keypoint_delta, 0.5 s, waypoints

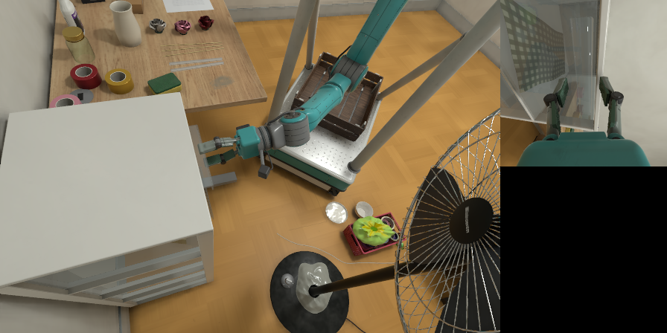R -43 543 344, -94 17 -30, -17 -98 -5, 55. Camera 1392, 10 86 50, 99 -12 0

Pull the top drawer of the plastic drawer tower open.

R496500498493461498506539502
